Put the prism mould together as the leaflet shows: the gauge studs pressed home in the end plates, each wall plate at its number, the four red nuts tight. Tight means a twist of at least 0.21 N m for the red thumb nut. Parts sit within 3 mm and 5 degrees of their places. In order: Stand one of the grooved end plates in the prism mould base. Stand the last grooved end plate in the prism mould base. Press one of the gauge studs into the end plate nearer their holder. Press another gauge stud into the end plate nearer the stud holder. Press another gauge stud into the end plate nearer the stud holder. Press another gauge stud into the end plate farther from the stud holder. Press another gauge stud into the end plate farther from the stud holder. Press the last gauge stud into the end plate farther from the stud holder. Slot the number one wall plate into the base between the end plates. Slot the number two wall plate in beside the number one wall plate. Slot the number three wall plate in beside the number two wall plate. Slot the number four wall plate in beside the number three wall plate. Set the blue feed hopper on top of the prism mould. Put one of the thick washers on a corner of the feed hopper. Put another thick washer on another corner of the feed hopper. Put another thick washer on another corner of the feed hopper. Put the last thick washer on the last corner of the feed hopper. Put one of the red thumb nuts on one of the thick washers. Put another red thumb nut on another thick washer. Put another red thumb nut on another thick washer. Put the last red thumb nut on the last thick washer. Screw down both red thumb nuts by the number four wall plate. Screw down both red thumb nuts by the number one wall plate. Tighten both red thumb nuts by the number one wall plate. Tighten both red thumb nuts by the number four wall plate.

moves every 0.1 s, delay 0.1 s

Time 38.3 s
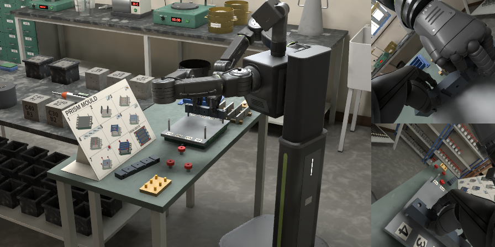C524 R530729796499600500451499413013t511526604i515552605m507552604r492536547l482535543e585650866 L509729809499600500451499413014t511475604i518448605m502448605r491464547l482465543e476674719

R502513500 L501513500i498521491
R502509500 L501509500
R501507500t503529487i502483493m498485493 L501506500t501473489i499516494m502514493
Rt501511497i501494498m499495498 L501503500t500490497i498506498m501505498
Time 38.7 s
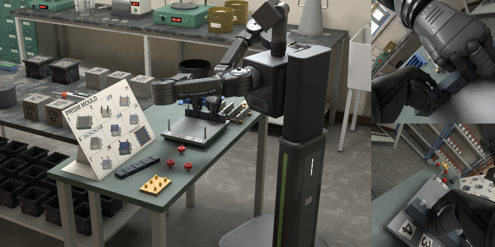C524 R530733796499600500451499413014t511526604i516552605m507552605r492536547l482535543e584652865 L509733809499600500451499413014t511475604i520448605m502448605r491464547l482465543e476675720

R502501500t500499500i499501500m500501500 L501501500t500501500i498500500m500499500
Ri498501500m500501500 Li499498500m499498500
Rt500498500i499502500m500501500 Lt499501500i499498500m499498500
Rt500498500i499502500m501501500 Lt499501500i499498500m499498500
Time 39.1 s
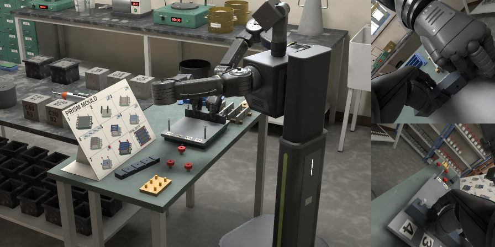C524 R531734796498600500451499413018t511523605i516554606m506555605r492536547l482535543e583652865 L509734809498600500451499413019t512477604i518446606m502446605r491464547l482465543e476675720

Rt500494500i499505500m501505500r500499501l500500501 Lt500506499i499494499m500494500r500501501l500500501
Rt501491500i501509500m500508500r500498503l501498502 Lt501508500i501491500m502491501r500500503l500500502
Rt501494500i501507500m499506500r500499505l500498504 Lt501506500i502493500m502494500r500501504l500502504
Ri503504500l500499503 Lm503497500r500501502l500501503
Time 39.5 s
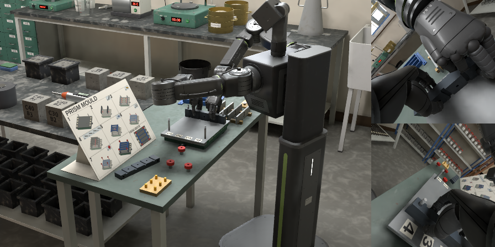C524 R531734796498600500451499413033t512516605i516561606m506562605r492534550l482533545e583652865 L509734809498600500451499413033t512484604i519438605m503438605r491465550l481466545e476675720

Rr500500502l500500502 Lt501500500r500502503l501502503
Ri503500500r500500502l500500501 Lr500501503l501501502
Rt501500500l500500501 Lr500501503l501501502
Ri501500500r500500502l500500501
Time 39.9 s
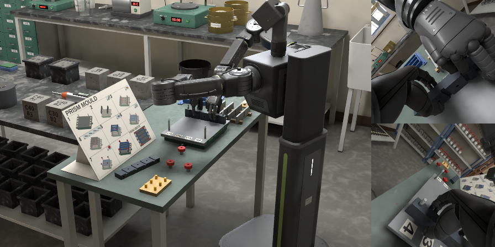C524 R531734796498600500451499413034t512515605i520562606m506562605r492534553l482533547e583652865 L509734809498600500451499413034t513484604i519437605m505438605r491467554l482468549e476675720

Rr500500502l500500501 Lr500500502l500500501
Rl501500501 Ll500500501
Rr500500502l501500502
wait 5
L502499501
hold
hold
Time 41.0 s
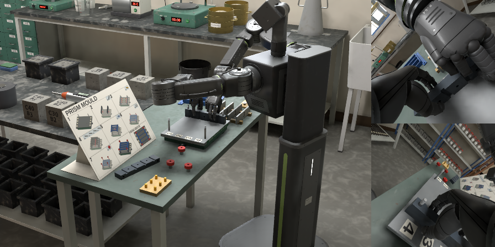C524 R531734796498600500451499413034t513515605i520562606m506562605r492534556l482533550e583652865 L509734809498600500451499413034t513484604i519437605m505438605r491466555l482468550e476675720

hold
hold
R501492500 L501492499
R501484500 L501484499
R502472500 L502472499
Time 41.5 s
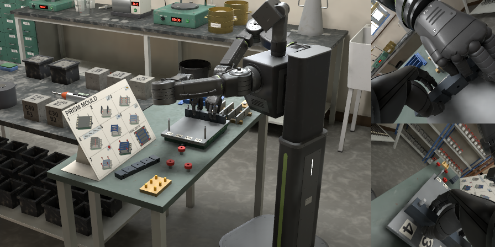C524 R530732797498600500451499413034t513515605i520562606m506562605r492534556l482533550e584651865 L509731809498600500451499413034t513484604i519437605m505438605r491466555l482468550e476675720

R502464499 L502465499
R502465499 L502465500e501487498
R502471499 L502471500e500488499
R501482500e506497503 L501481500
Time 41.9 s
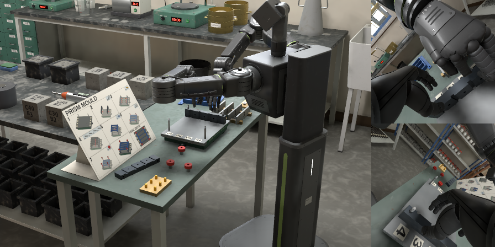C524 R531721796498600500451499413034t513515605i520562606m506562605r492534556l482533550e588646866 L510721809498600500451499413034t513484604i519437605m505438605r491466555l482468550e476671719

R501491500e503502502
hold
hold
hold
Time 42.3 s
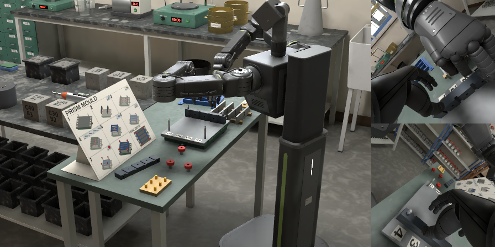C524 R531719796498600500451499413034t513515605i520562606m506562605r492534556l482533550e589646867 L509719809498600500451499413034t513484604i519437605m505438605r491466555l482468550e476671719

hold
B497504503
B491511507
B485519512
B479526517
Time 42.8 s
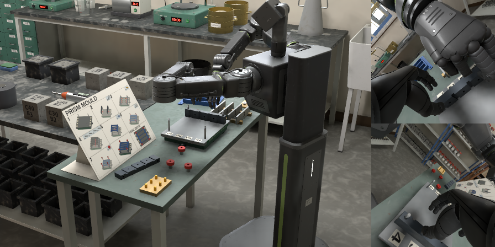C524 R530719793498600499452499412034t513515605i520562606m506562605r492534556l482533550e587646864 L508719805498600499452499412034t513484604i519437605m505438605r491466555l482468550e476671715

B473533521
B468539525
B464543528
B460547531
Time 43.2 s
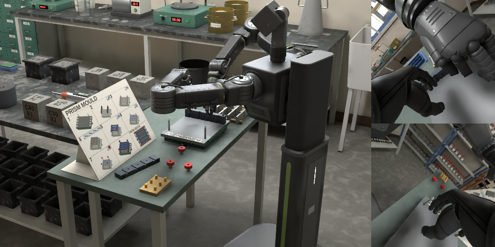C524 R524719764498600500459499409034t513515605i520562606m506562605r492534556l482533550e575646839 L501719774498600500460499409034t513484604i519437605m505438605r491466555l482468550e477671681

B457550533
B456552535
B456553536
B456553535
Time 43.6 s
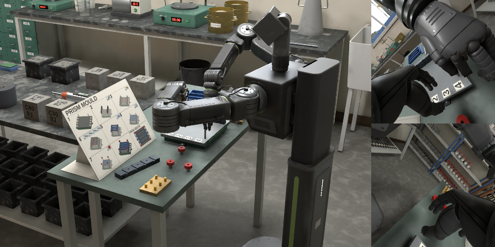C524 R520719727499600500469499405034t513515605i520562606m506562605r492534556l482533550e563646807 L497718735498600500469499405034t513484604i519437605m505438605r491466555l482468550e482671640

B457551533
B459548532
B463544529
B467540526
